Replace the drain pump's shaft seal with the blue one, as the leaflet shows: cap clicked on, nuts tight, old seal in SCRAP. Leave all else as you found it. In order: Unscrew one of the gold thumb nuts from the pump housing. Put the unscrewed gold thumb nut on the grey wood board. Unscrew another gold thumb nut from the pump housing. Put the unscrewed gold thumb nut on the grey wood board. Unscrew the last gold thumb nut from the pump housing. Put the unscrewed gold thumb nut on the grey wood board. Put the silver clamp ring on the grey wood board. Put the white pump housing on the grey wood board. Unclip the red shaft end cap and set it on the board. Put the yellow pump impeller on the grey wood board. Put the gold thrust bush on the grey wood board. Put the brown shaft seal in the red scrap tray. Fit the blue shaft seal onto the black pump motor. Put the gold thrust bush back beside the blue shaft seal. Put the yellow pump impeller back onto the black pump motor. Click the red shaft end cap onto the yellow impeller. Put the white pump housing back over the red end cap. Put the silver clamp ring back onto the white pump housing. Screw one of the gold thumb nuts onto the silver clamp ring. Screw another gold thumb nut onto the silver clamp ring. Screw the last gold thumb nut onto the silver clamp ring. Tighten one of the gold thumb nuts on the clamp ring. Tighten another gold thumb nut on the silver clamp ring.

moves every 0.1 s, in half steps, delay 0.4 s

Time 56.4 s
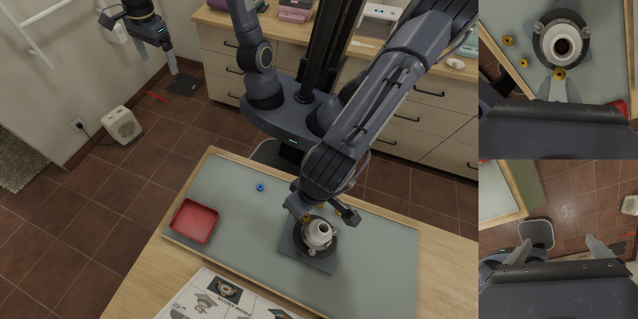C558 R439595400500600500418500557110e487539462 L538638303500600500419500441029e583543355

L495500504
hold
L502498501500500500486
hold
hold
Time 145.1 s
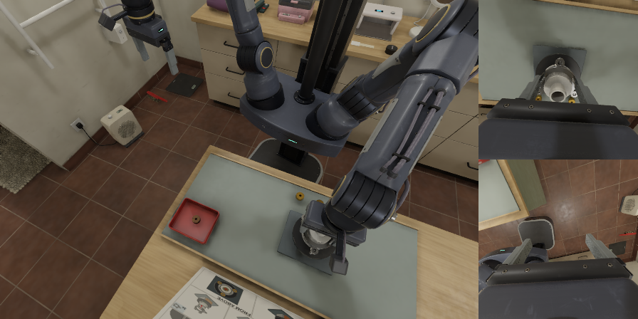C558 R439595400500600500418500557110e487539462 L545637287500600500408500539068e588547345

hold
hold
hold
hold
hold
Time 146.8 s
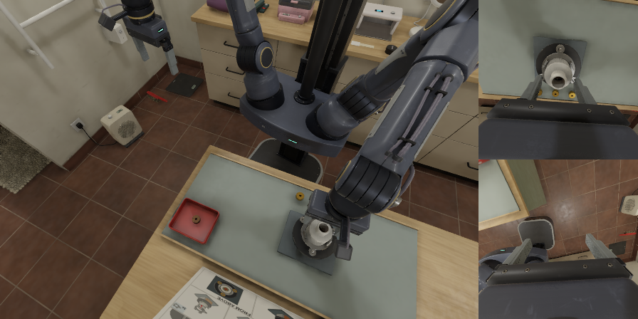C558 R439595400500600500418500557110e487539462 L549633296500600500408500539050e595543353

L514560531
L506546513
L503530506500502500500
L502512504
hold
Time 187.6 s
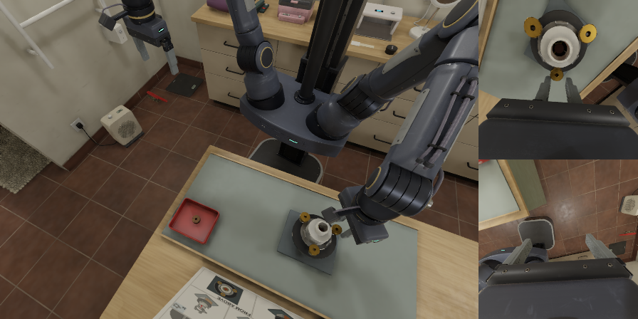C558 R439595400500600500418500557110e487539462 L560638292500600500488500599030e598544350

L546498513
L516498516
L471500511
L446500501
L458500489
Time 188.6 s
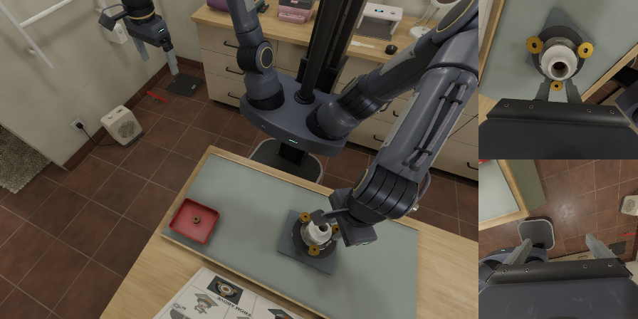C558 R439595400500600500418500557110e487539462 L555638290500600500488500599030e596545348

L531498502
L557498506
L550498513
L519500518
L472500512
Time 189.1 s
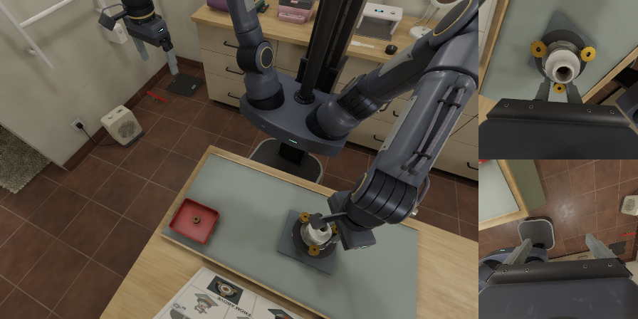C558 R439595400500600500418500557110e487539462 L557638290500600501489499599030e597545348

L447498499
L458498489
L487498487
L530498492
L555500505
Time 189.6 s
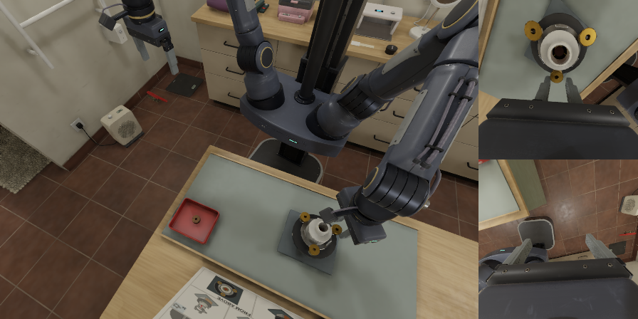C558 R439595400500600500418500557110e487539462 L558638291501600500488500599030e598545349

L546500513
L515498518
L471498511
L449498500
L464500495
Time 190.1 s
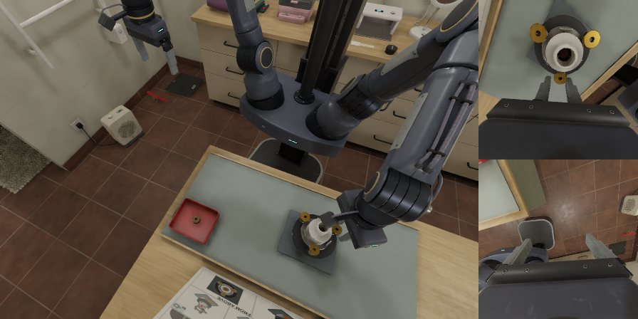C558 R439595400500600500418500557110e487539462 L563638291499600500488500599030e600544350

L498500496
L513498498
hold
hold
hold
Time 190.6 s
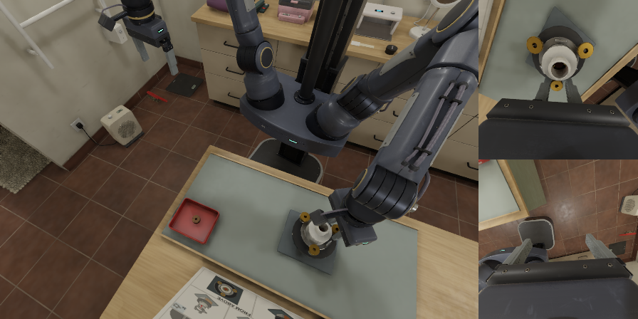C558 R439595400500600500418500557110e487539462 L557638291500600500488500599030e597545349

L502500501500474500500
L502498501500450500500
L502498501500440500500
L501498503500444500500
L499500502500464500500
hold
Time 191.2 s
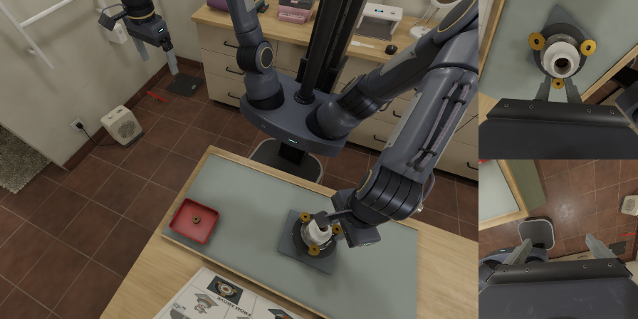C558 R439595400500600500418500557110e487539462 L558638291500600500476500597030e597545349

hold
L502498501500500500481
hold
hold
hold
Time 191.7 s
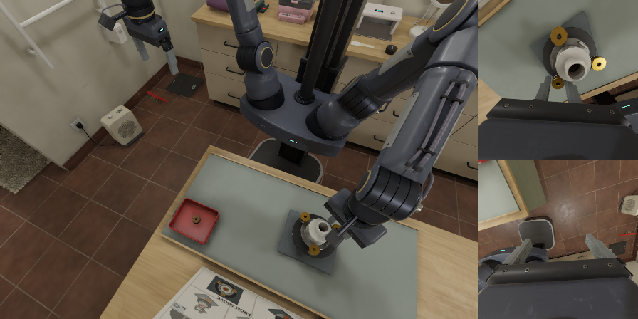C558 R439595400500600500418500557110e487539462 L558638291500600500446500584030e596544350

hold
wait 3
L502498501500518500500
L502498501500536500500
L502498501499542502500
L502498501499542502500
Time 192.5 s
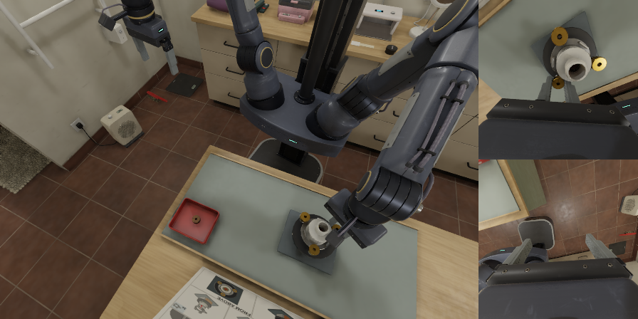C558 R439595400500600500418500557110e487539462 L558638291500600500447500585024e596544350

L502498501500542500500
L502498501500540500500
L502498501500532500500
L502498501500522500500
L502498501500516500500
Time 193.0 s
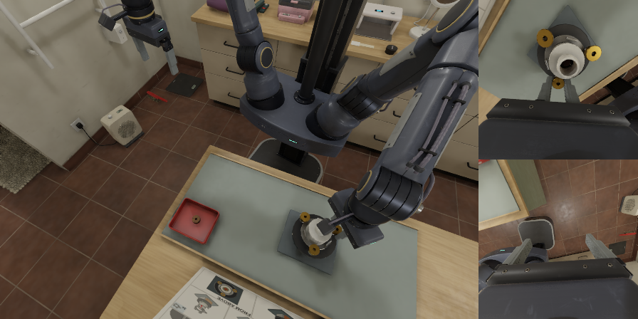C558 R439595400500600500418500557110e487539462 L558638291500600500481500598024e597545349

L502498501500516500500
L502498501500516500500
L502498501500516500500
L502498501500516500500
L502498501500516500500
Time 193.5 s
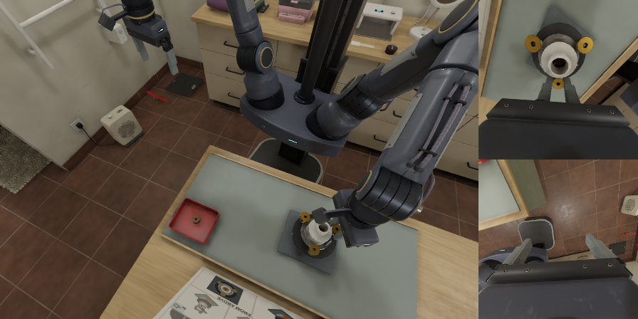C558 R439595400500600500418500557110e487539462 L558638291500600500498500600024e598545348

L502498501500514500500
L502498501500514500500
L502498501500516500500
L502498501500516500500
L502498501500516500500
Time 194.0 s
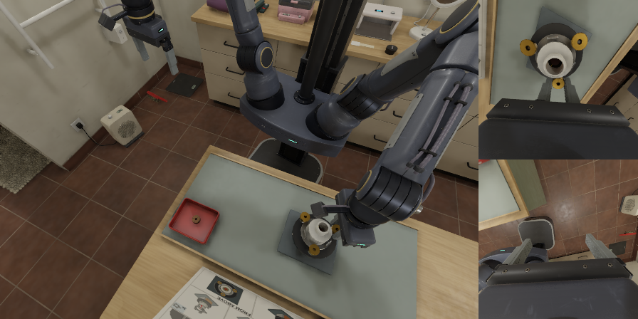C558 R439595400500600500418500557110e487539462 L558638291500600500512500599024e599545348

L502498501500516500500
L502498501500516500500
L502498501500516500500
L502498501500516500500
L502498501500514500500
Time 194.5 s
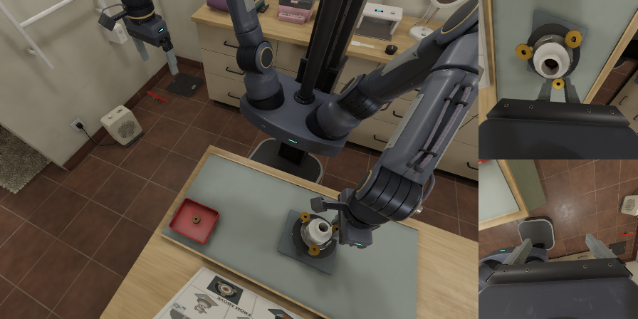C558 R439595400500600500418500557110e487539462 L558638291500600500523500597024e599545348

L502498501500510500500
hold
L502498501500500500500
L502498501500498500500
hold
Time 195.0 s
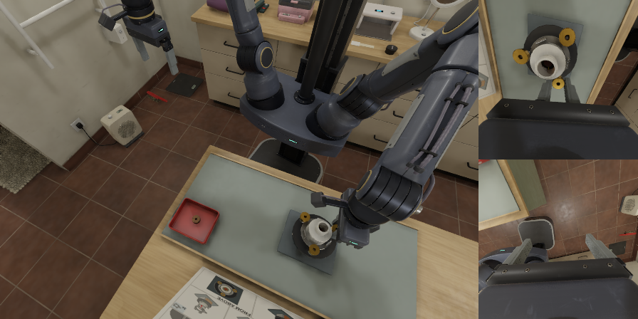C558 R439595400500600500418500557110e487539462 L558638291500600500534500594024e600546348

hold
hold
L502498501500500500510
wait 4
L501500503
hold
hold
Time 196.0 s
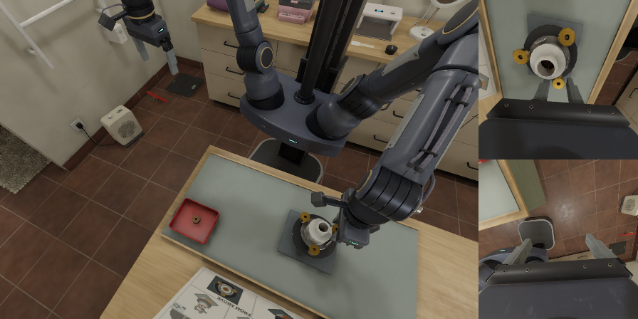C558 R439595400500600500418500557110e487539462 L558638291500600500534500594034e600546348

hold
L502482501
L502466501500494500500
L498452499499472502500
L495448497500450500500
L488446493500438500500
L481452489500434500500
L472462481500432500500
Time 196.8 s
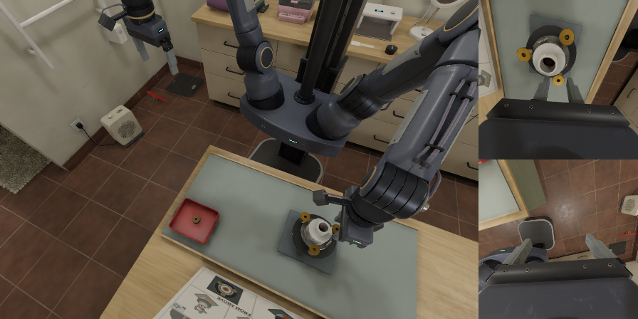C558 R439595400500600500418500557110e487539462 L558632291500600500526500597034e600544350

L464474474500434500500
L458488469500434500500
L458504469500436500500
L464520474500436500500
L471534478500434500500
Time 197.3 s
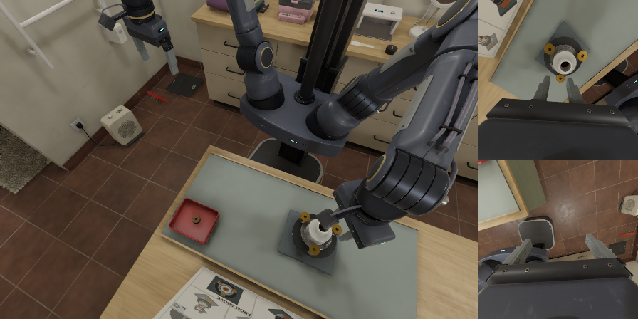C558 R439595400500600500418500557110e487539462 L551621286500600500467500594034e595545349

L480542486500436500500
L490544494500442500500
L497534498497456501500
L502524501497472501500
L502510501500488500500
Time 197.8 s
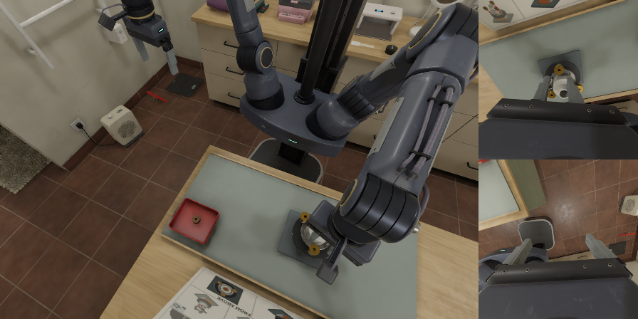C558 R439595400500600500418500557110e487539462 L542627279500600501420500559034e584549343

L502502501
hold
hold
L501510503499500502495
L502522501
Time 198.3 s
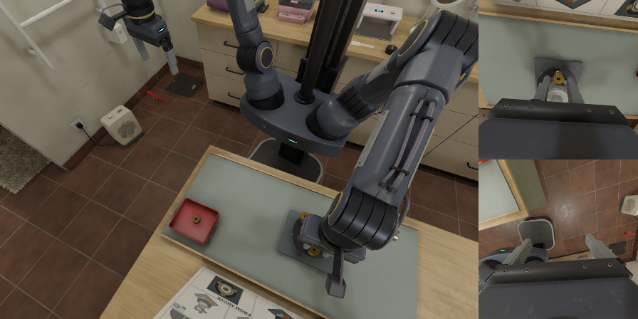C558 R439595400500600500418500557110e487539462 L542633279500600500408500539034e582550342

L502524501
L501518498
L498510483
L498502468
L510500499
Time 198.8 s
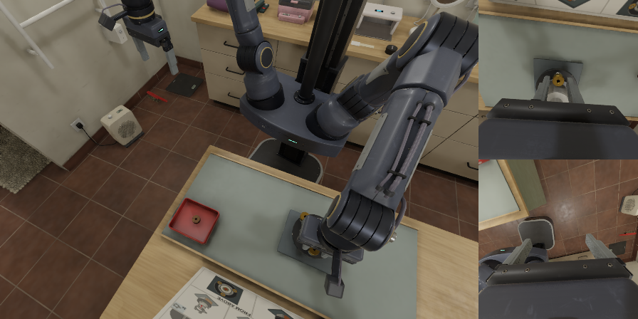C558 R439595400500600500418500557110e487539462 L542636279500600500408500539034e581551341

L520498537
L513498545
L497498521
L479498481
L473500454
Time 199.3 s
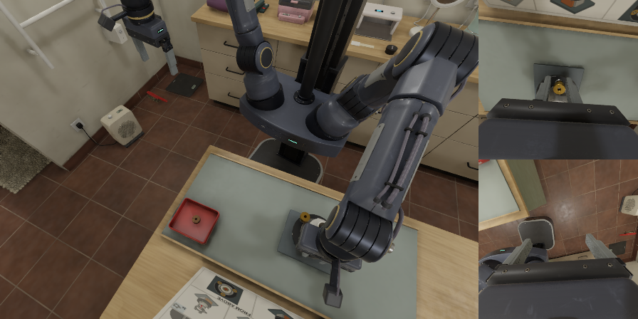C558 R439595400500600500418500557110e487539462 L542638279499600500408499539029e582551341

L488498458
L510498483
L526498522
L526498550
L513498545
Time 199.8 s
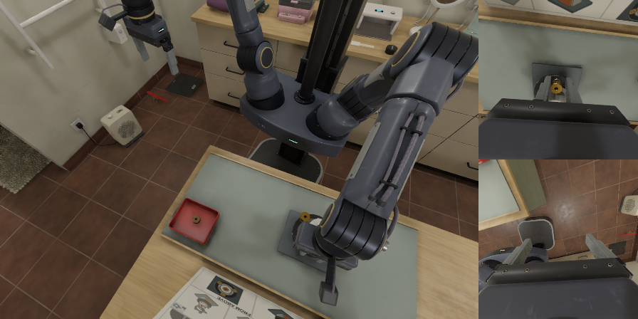C558 R439595400500600500418500557110e487539462 L539638275500600500408500539029e578554338

L494498518
L479500481
L475500455
L488500458
L508498482
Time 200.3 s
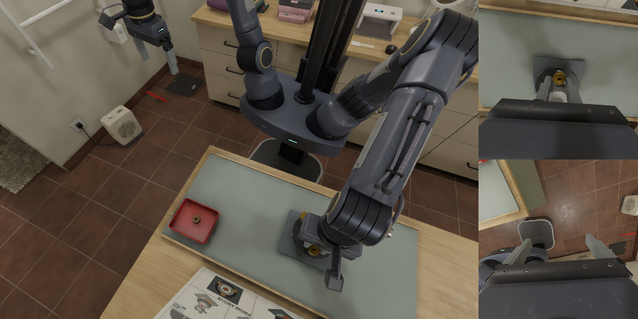C558 R439595400500600500418500557110e487539462 L542638281500600500408500539029e582550342

L525498521
L529498549
L515498550
L494498522
L477500480
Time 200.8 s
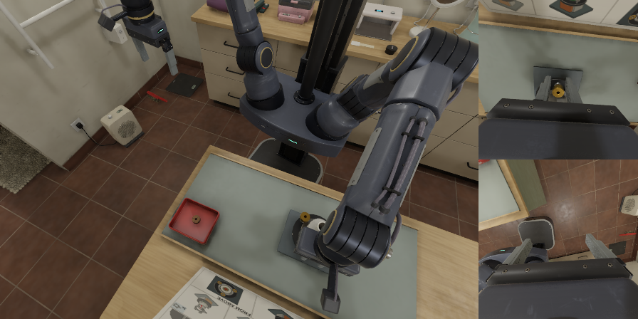C558 R439595400500600500418500557110e487539462 L541638275499600499408499539029e580553339

L477500456
L493500480
L512498514500496500500
L516496524500476500500
L510498511500452500500
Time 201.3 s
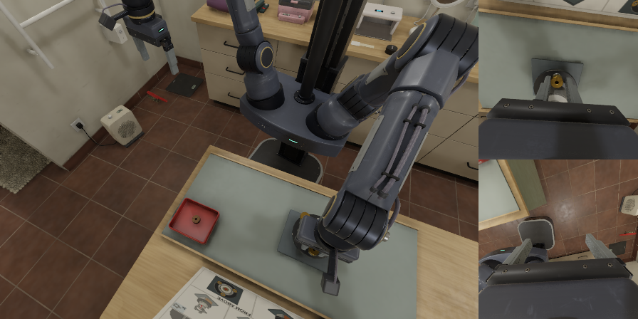C558 R439595400500600500418500557110e487539462 L540638277500600500408500539029e580553340

L503500502501440498500
L500500500500444500500
L500498500500464500500
L502498501500486500500
hold
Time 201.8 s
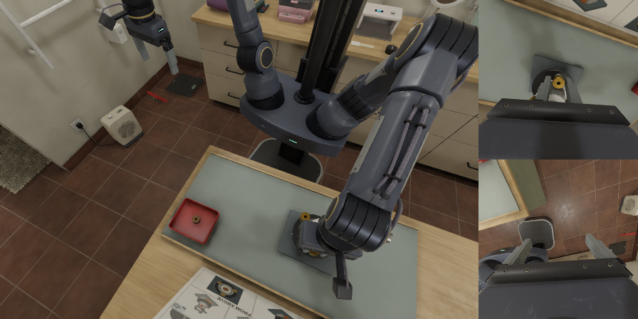C558 R439595400500600500418500557110e487539462 L542638279500600500401500512029e580551342

L502498501500500500481
hold
hold
hold
hold
hold
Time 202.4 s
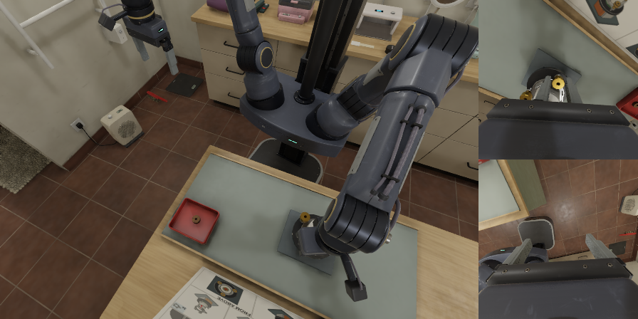C558 R439595400500600500418500557110e487539462 L542638279500600500400500495026e578551342

L502500504500518500500
L502500504500534500500
L502500504500542500500
L501500503500542500500
L502500501500534500500
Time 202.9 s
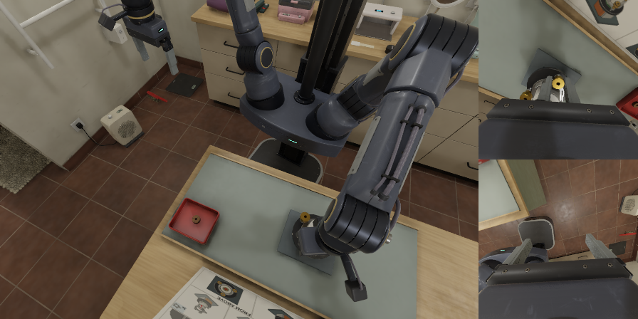C558 R439595400500600500418500557110e487539462 L542638279500600500400500499024e579551342

L502500501500522500500
L502500501500516500500
L502500501500514500500
L502500501500514500500
L502500501500516500500
